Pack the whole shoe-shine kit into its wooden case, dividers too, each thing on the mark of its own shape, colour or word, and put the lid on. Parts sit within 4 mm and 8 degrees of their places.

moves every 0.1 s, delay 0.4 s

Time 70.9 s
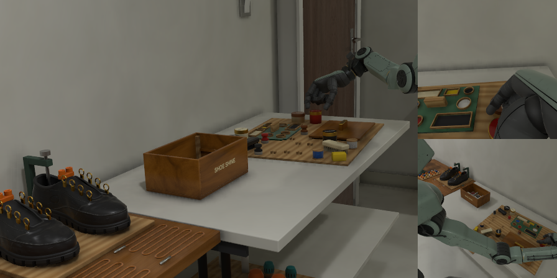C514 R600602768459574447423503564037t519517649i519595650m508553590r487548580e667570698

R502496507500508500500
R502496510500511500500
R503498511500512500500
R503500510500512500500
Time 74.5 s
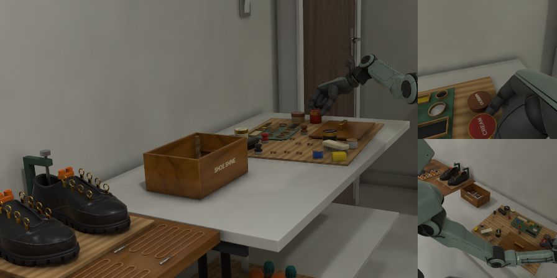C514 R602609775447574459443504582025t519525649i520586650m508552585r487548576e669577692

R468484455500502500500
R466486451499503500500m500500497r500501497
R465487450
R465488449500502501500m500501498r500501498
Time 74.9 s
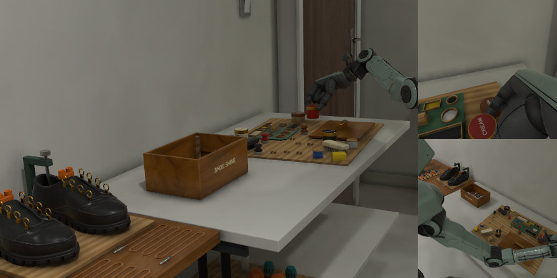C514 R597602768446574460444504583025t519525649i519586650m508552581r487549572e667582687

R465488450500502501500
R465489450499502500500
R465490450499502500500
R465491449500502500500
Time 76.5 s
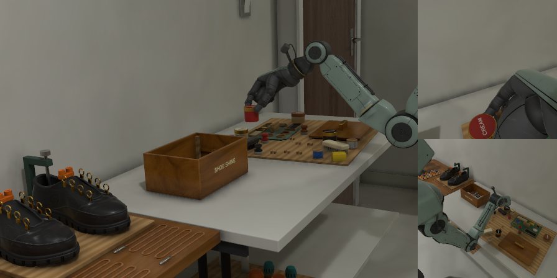C514 R532584681441575470458504591026t519525649i519586650m508553576r487551568e640598641

R466495449499503500500
R465494449499502500500
R465495449500502500500
R465496449500503501500
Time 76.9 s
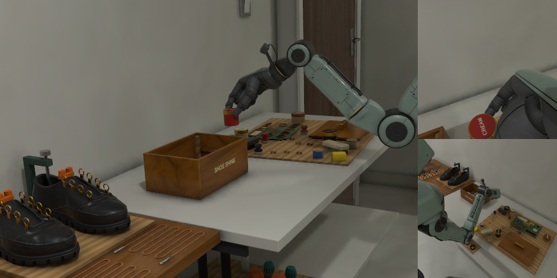C514 R516581659439574472461503592026t519525649i519586650m508553576r487551568e630595632

R465497449500503501500
R465498449500503500500
R467500452
R470502457500502501500
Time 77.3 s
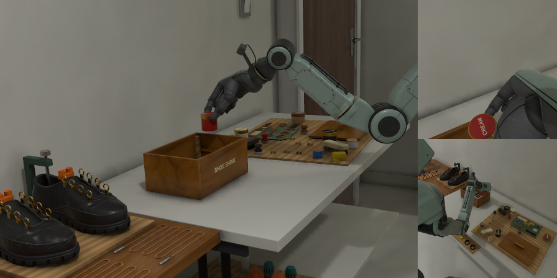C514 R499579637439575474465504594026t519525649i519586650m508553576r487551568e619587621

R477503467500502501500
R485505479
R493505491
R498503498
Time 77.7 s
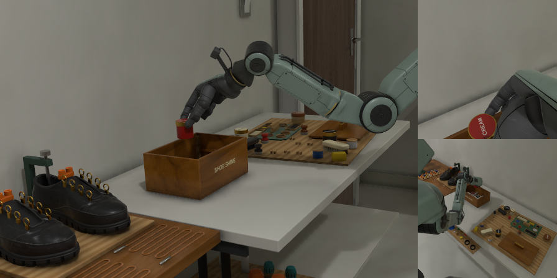C514 R483579614438575477469504595026t519525649i519586650m508553576r487551568e608576609

R500500501
hold
R500499500500501500500
hold
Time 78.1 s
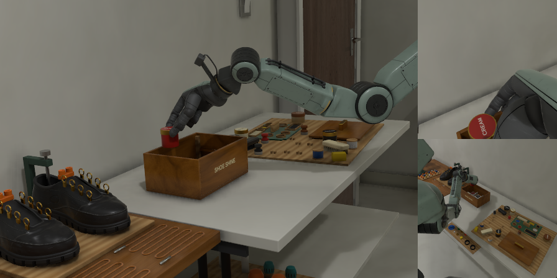C514 R476581604437574478471503596026t519525649i519586650m508553576r487551568e603570603

hold
R500504502
R499510503
R499518503
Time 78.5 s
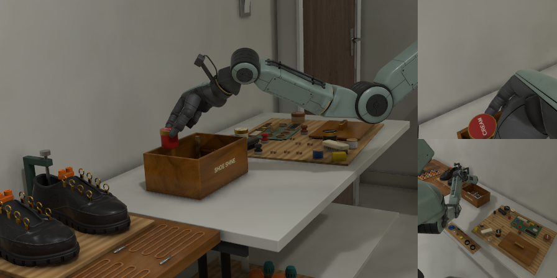C514 R475581604436574478472504596026t519525649i519586650m508553576r487551568e603570603

R500523501500500501500
R500528500
R500531500
R501528500
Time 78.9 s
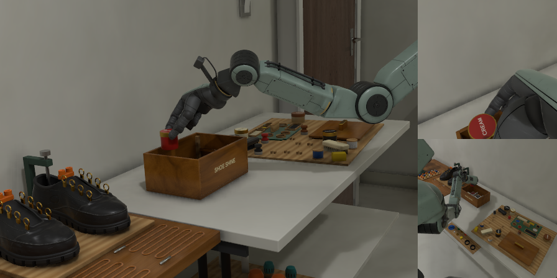C514 R475583604437574479472504596026t519525649i519586650m508553576r487551568e603570603

R501524500
R499519499
R498515499
R497511499
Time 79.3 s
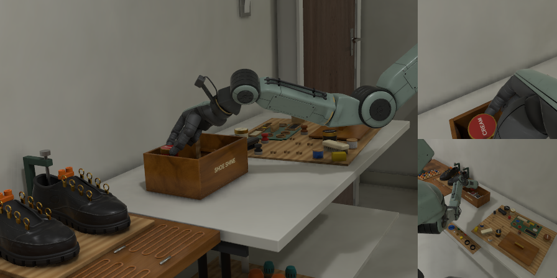C514 R475595605436574479472503596026t519525649i519586650m508553576r487551568e606573603

R498510500
R499507500
R500505500
R500502500
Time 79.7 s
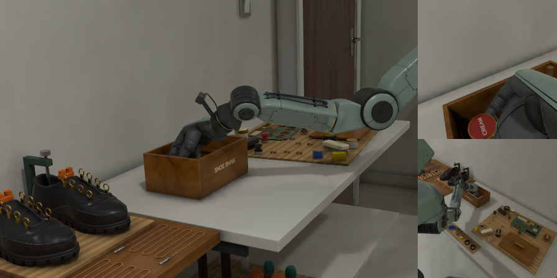C514 R474605604436574479472503596026t519525649i519586650m508553576r487551568e607574604

hold
hold
Rt501509499i501491499
Rt499500500i500500501
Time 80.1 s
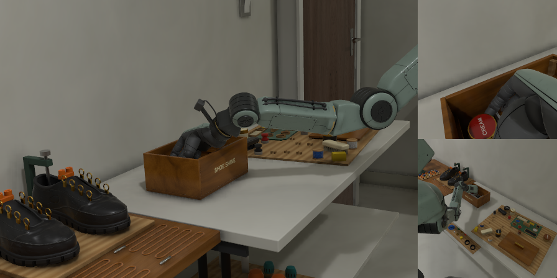C514 R474608604436574479472503596026t519525649i519586650m508553576r487551568e606574603

Rt500499500i500501500
hold
Rt500499500i500501499
hold
Rt500498500i500503500
Ri500502500
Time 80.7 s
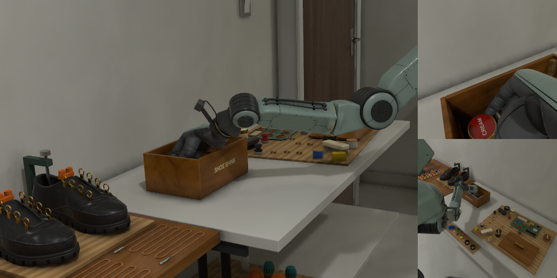C514 R474608604436574479472503596028t519523649i519588650m508553576r487551568e606574603

Rt500498500m500500501r500500501
Rt500499500m500499507r500498506
R501498500m500498509r500497508
R503495501m500498509r500498508
R504491501m500500507r500500506
R504488501
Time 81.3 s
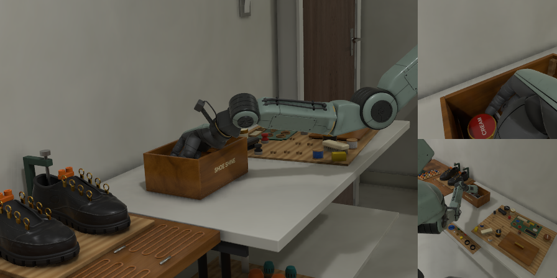C514 R474608604436574479472503596032t519521649i519590650m508553576r487551568e606574604

R502484501m499501503r500500503
R501479500
R501475502
R502475504
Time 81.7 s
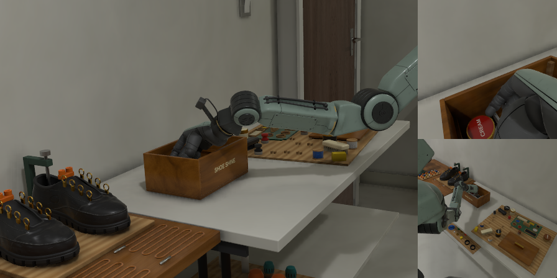C514 R475606605436574479472503596031t519521649i519590650m508551586r487548577e607575604

R508478514500499499500i500501500
R516483529501497499500
R524488543501496499500
R529492551501496498500
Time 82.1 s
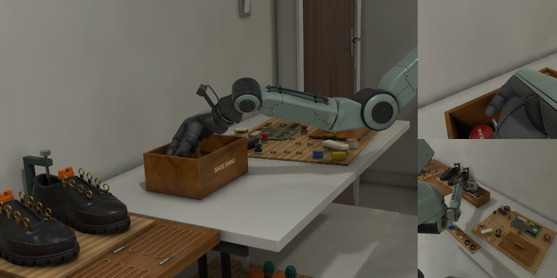C514 R476598605436574479472503596031t519521649i519591650m508552589r487548580e607575604

R531495554501496498500
R531498555501496498500
R531499556502496498500
R532500556502496498500
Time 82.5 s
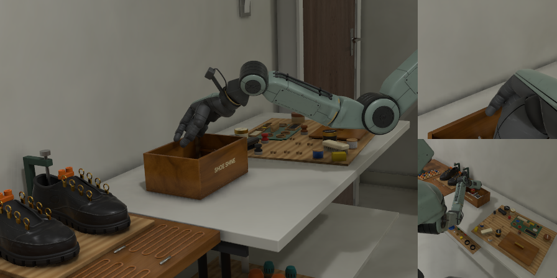C514 R483590617438575477469503595032t519521649i520591650m507552589r487548580e611580610

R532500555501496498500
R531501555501496498500
R531501556502497498500
R531502555502497498500
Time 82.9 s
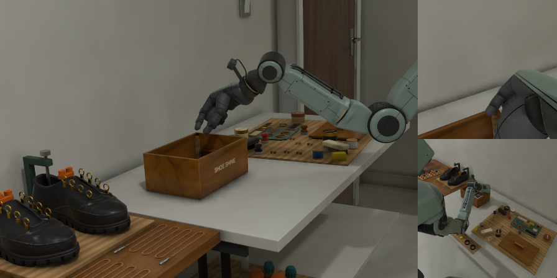C514 R497588640441577475463502593032t519521649i520591650m507552589r487548580e620588622

R531502555501496498500
R532503555501496498500
R532502555501496498500
R531503555501496498500
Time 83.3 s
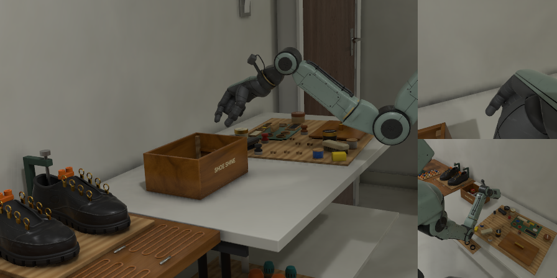C514 R512588665445579473457501590032t519521649i520591650m507552589r487548580e629593634

R531504555502496498500
R531504554502497498500
R531503554502497498500
R531504555501496498500
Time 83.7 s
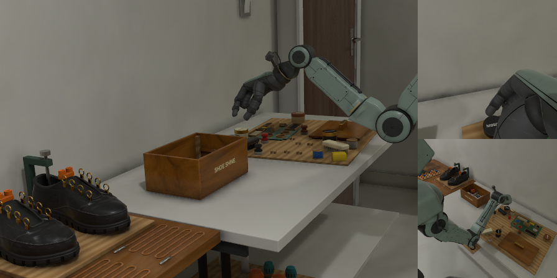C514 R525590686448581472452501588032t519521649i520591650m507552589r487548580e636594645

R532505555501496498500
R532505555502497498500
R531506555502497498500
R531506554502496498500
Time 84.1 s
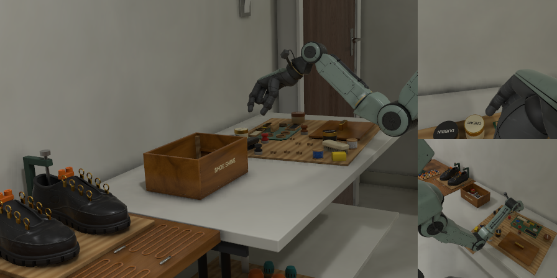C514 R542591713453583470446500584032t519521649i520591650m507552589r487548580e641593657

R531506554502496498500
R531507554502497499500
R531507553502497499500
R530508551502497498500
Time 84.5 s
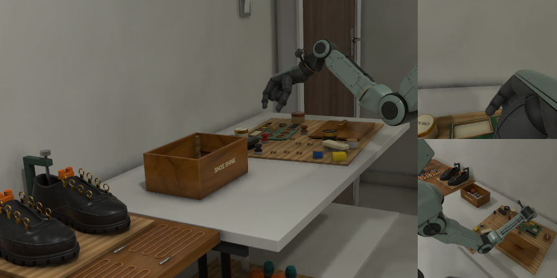C514 R555593734457585469442500581032t519521649i520591650m507552589r487548580e646587671

R527509547502497498500
R524510542502498498500
R520510536501498499500
R514509525501499499500
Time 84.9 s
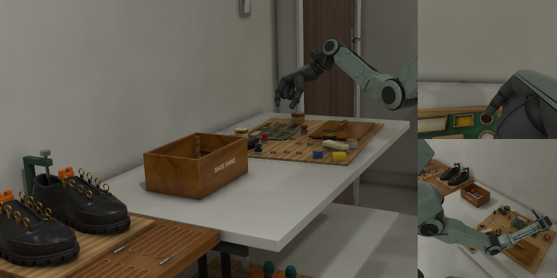C514 R571597761461587468436500577032t519521649i520591650m507552589r487548580e651578685

R509508515502500499500
R503506506
hold
hold
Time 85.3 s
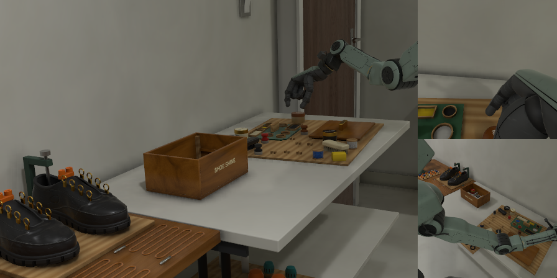C514 R582602780465588467432500574032t519521649i520591650m507552589r487548580e655564699

hold
R500504499t500498500i500502500
R500508499t500494500i500505500
R500511500t500494500i500506500
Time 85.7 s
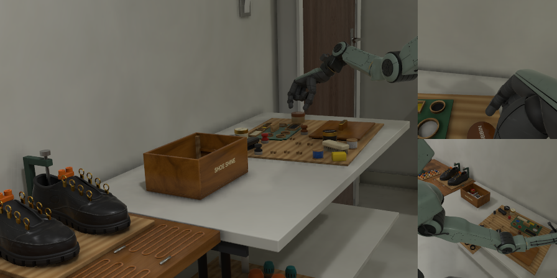C514 R585604784465588468432500574032t519521649i520591650m507552589r487548580e656561701

R500512500
R500512500
R500510500
R500505500
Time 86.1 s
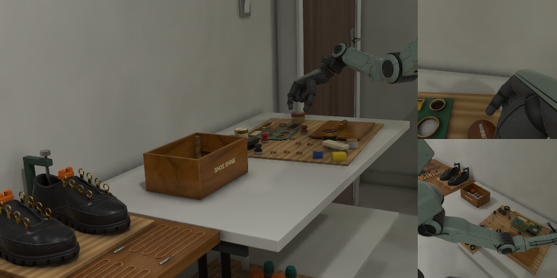C514 R585606783466588469432500574035t519519649i520593650m507552589r487548580e656561701

hold
hold
hold
Rt501505500i500497500
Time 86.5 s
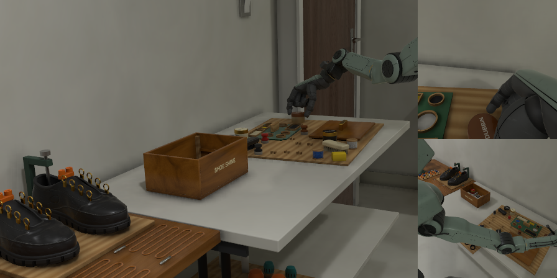C514 R585611784465588468432500574041t519515649i520598650m507552589r487548580e656561701

Rt501507500i500495500
Rt500506500
Rt500504500i500495500
Rt500504500i500496500
Ri500500501
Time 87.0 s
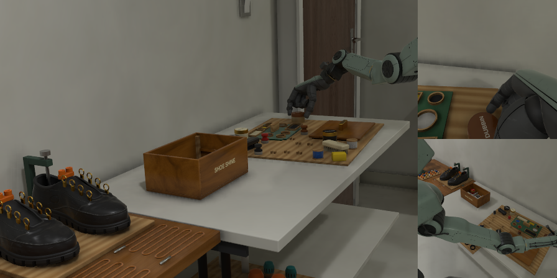C514 R585611784465588469432500574040t519516649i520597650m507552589r487548580e656562701

Rt500505499i500495500r500500499
Rt500511498i501488498m501500497r500500497
Rt501516497i502481497m501500496r500500496
hold
R500497500t501518497i502482497m500500496r500500496
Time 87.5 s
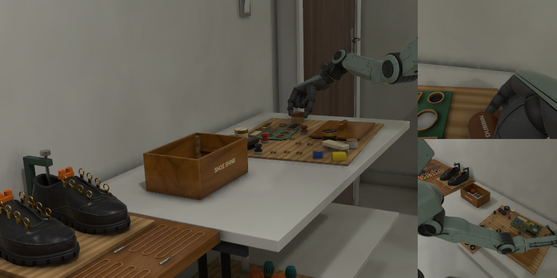C514 R585611784465588469432500574032t520522649i520593650m507552589r487548580e656562701

R500492499i502482497m500500496
R496486492500498500500m500500496r500500497
R490481480499496500500m500500496r500501497
R482478466500494500500
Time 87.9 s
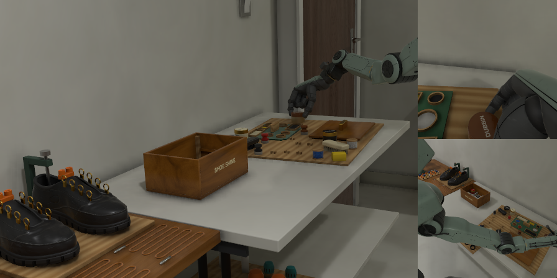C514 R585611784465588469432500574029t519523649i520591650m508552586r487548576e656562701

R476479453500491500500m500500496r500501497
R474482446499489500500
R473485443499489500500m500501497r500501497
R472486443499489500500
